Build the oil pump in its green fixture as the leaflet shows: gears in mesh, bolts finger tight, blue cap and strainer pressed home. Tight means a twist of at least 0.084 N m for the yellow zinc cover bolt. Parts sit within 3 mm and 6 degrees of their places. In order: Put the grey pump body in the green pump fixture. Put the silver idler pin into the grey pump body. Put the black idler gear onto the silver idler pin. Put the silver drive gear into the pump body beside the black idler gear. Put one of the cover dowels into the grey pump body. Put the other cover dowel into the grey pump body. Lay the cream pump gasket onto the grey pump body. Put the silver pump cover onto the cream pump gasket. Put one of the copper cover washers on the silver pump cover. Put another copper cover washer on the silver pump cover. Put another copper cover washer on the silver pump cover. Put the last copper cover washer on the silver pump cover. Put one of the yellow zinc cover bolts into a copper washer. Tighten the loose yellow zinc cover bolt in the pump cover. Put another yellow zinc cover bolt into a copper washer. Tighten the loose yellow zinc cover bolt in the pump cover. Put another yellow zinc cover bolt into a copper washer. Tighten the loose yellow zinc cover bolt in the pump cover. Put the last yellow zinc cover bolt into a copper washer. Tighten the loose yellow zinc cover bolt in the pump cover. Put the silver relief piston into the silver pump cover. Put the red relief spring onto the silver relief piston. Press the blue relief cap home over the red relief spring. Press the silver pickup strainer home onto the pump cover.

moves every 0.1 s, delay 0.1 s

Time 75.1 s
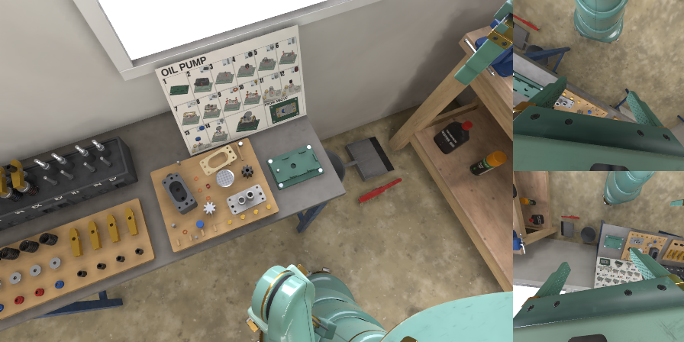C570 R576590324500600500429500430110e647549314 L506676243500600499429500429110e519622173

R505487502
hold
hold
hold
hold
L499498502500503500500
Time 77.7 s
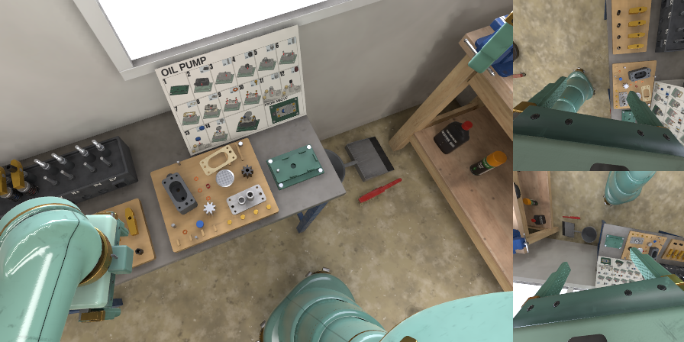C570 R578586325500600500429500430110e648548314 L439631252490599493498507600110e448572184

L464455481498522495500e487458484
L469457481500520495500e490463484
L475461482501517495500e493468484
L480465484502515496500e495471485
L483470486502513497500e497478487
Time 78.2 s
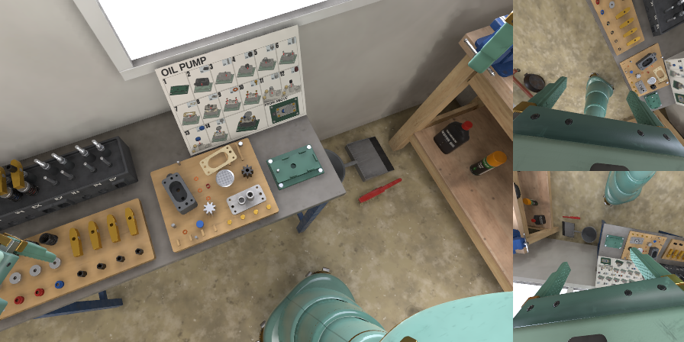C570 R578586325500600500429500430110e648548314 L420607242496600495538506592110e441550175

L487475488503510497500e497484488
L491480490502507498500e499488491
L495487494502505499500e500489493
L497494497e500493496
L499498499e500498499
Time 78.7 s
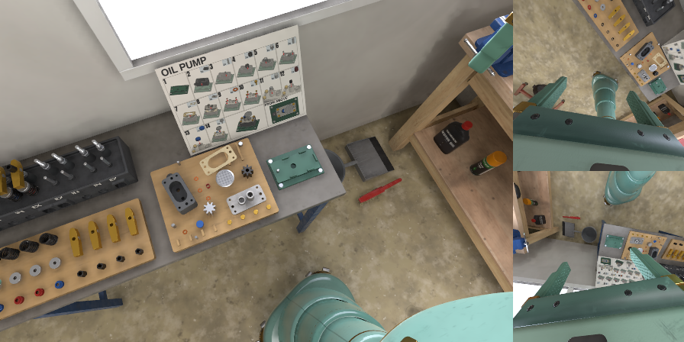C570 R578586325500600500429500430110e648548314 L414595236500600500555500584110e440541169

Le500501500
hold
hold
hold
R500501499 L500501499
R500505499e501504500 L500504500e500508501
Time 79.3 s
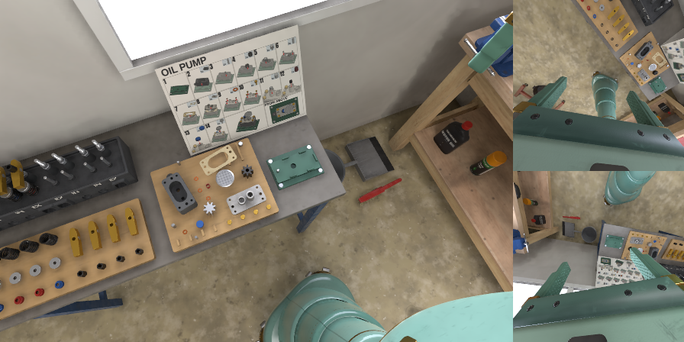C570 R578586325500600500429500430110e648548314 L414594236500600500554500584110e440541169

R500509500e501508500 L501508500e500515501
R501511500e500512500 L501512500e500518501
R501514500e500515500 L500515499e500519500
R500518499e500518500 L500518499e500521501
R500520499e500521500 L500520500e500524501
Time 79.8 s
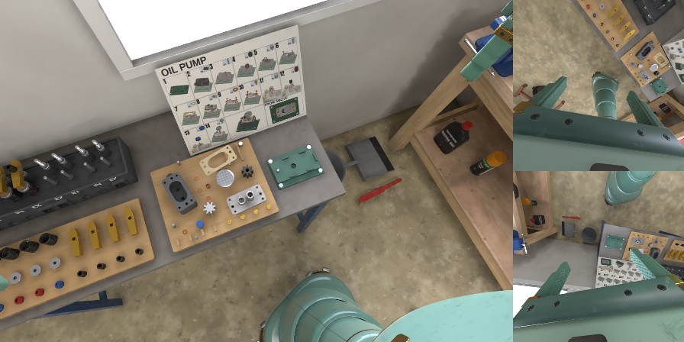C570 R578591325500600500429500430110e648553314 L414600236500600500554500584110e440549169

R500523500e500524500 L500523500e500527501
R500526500e501524500 L500527500e500529501
R500529500e501524499 L500529500e500529500
R501526500e501522499 L501526500e500527500
R501522499e501519499 L501521499e499524500
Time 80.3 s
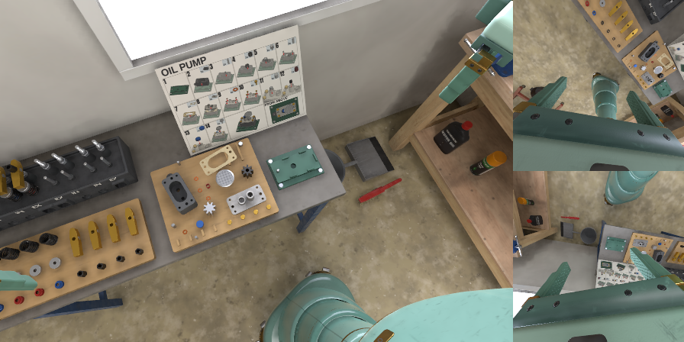C570 R578605325500600500429500430110e648565314 L414614236500600500554500584110e440563169

R500519499e500519500 L500518499e500521500
R500517500e500518500 L500518499e499519500
R500517500e500517500 L500518500e499518500
R500519500e500519500 L500519500e499521501
R501522500e500521500 L500521500e499524501
